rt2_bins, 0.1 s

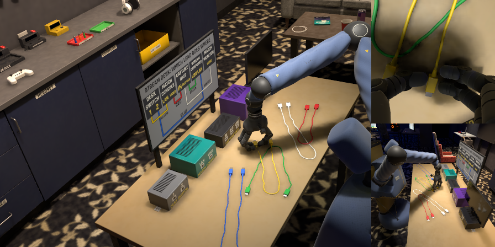R 659 -101 802, 3 -2 -100, 39 92 0, 17, tips 0 -20 159, 15 20 160, -15 19 160. Base. Camera -437 959 2022, 69 -44 -57, -61 -78 -13

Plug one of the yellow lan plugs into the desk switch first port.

0 128 128 128 128 128 128 236 128 128 128 128 127 128 128 127 128 128 128 128
